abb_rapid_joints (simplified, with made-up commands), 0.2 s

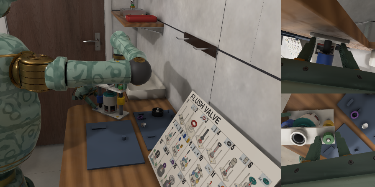R joints 94 55 -79 105 132 -122 -93, 478 -283 161, 0 0 -100, 8 -100 0, 33. L joints 67 10 -80 69 -80 49 -78, 494 -135 22, -9 -86 -51, 99 -10 0, 55. Torso joints 316. Base. Camera -426 -845 594, 82 41 -40, 46 -89 3
T_ROB_R: MoveAbsJ [94.1,55.0,-78.9,104.7,131.8,-121.7,-93.0], v10, fine, tool0;
T_ROB_R: g_MoveTo 32.6;
T_ROB_L: MoveAbsJ [67.3,10.3,-80.4,68.6,-80.2,49.3,-78.2], v10, fine, tool0;
T_ROB_L: g_MoveTo 54.9;
Set_torso [316.1];
Set_base [0.0,0.0,0.0];

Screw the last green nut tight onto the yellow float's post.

T_ROB_R: MoveAbsJ [92.6,54.9,-77.1,104.4,131.9,-123.0,-102.1], v40, fine, tool0;
T_ROB_R: g_MoveTo 12.6;
T_ROB_L: MoveAbsJ [67.2,9.8,-81.3,67.5,-80.9,49.3,-78.1], v40, fine, tool0;
Set_base [0.0,-0.1,0.0];
